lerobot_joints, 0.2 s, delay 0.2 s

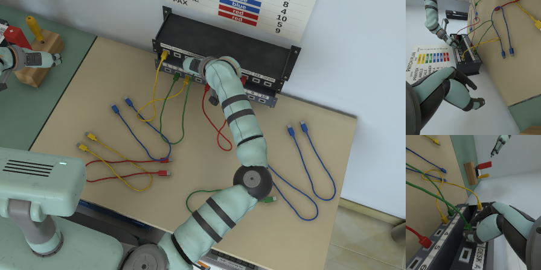R joints 106 59 -79 74 135 -54 -52, 679 -126 206, 53 4 -85, 4 100 7, 5, tips 14 26 104, 14 50 105, 6 38 55. L joints 122 99 -94 120 107 -47 -20, 540 265 245, 63 22 -74, -33 94 0, 13, tips 13 -21 104, 13 -58 105, 6 -36 62. Torso joints 178. Base. Camera 23 -345 1219, 41 11 -91, 33 -94 3
{"right_j1.pos": 106.4, "right_j2.pos": 59.3, "right_j3.pos": -79.0, "right_j4.pos": 74.1, "right_j5.pos": 134.9, "right_j6.pos": -53.9, "right_j7.pos": -51.6, "right_grip.pos": 6, "right_thumb_x.pos": 13.9, "right_thumb_y.pos": 26.4, "right_thumb_z.pos": 104.2, "right_index_x.pos": 13.6, "right_index_y.pos": 50.0, "right_index_z.pos": 105.3, "right_middle_x.pos": 5.8, "right_middle_y.pos": 37.6, "right_middle_z.pos": 55.1, "left_j1.pos": 122.4, "left_j2.pos": 98.8, "left_j3.pos": -93.5, "left_j4.pos": 119.8, "left_j5.pos": 106.6, "left_j6.pos": -47.0, "left_j7.pos": -20.1, "left_grip.pos": 17, "left_thumb_x.pos": 12.8, "left_thumb_y.pos": -20.8, "left_thumb_z.pos": 104.4, "left_index_x.pos": 12.8, "left_index_y.pos": -57.6, "left_index_z.pos": 105.2, "left_middle_x.pos": 5.5, "left_middle_y.pos": -36.1, "left_middle_z.pos": 62.2, "t1.pos": 177.5, "forward.pos": 0.0, "left.pos": 0.0, "turn_left.pos": 0.0}

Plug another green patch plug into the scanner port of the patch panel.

{"right_j1.pos": 106.3, "right_j2.pos": 59.1, "right_j3.pos": -78.9, "right_j4.pos": 73.7, "right_j5.pos": 134.9, "right_j6.pos": -53.9, "right_j7.pos": -51.8, "right_grip.pos": 0, "right_thumb_x.pos": 14.0, "right_thumb_y.pos": 36.6, "right_thumb_z.pos": 101.1, "right_index_x.pos": 15.2, "right_index_y.pos": 38.5, "right_index_z.pos": 101.0, "right_middle_x.pos": 5.8, "right_middle_y.pos": 37.6, "right_middle_z.pos": 53.0, "left_j1.pos": 122.3, "left_j2.pos": 98.7, "left_j3.pos": -93.5, "left_j4.pos": 119.7, "left_j5.pos": 106.6, "left_j6.pos": -47.0, "left_j7.pos": -20.1, "left_grip.pos": 16, "left_thumb_x.pos": 13.3, "left_thumb_y.pos": -21.3, "left_thumb_z.pos": 104.4, "left_index_x.pos": 12.7, "left_index_y.pos": -57.4, "left_index_z.pos": 105.2, "left_middle_x.pos": 5.5, "left_middle_y.pos": -36.4, "left_middle_z.pos": 61.9, "t1.pos": 177.5, "forward.pos": 0.0, "left.pos": 0.0, "turn_left.pos": 0.0}
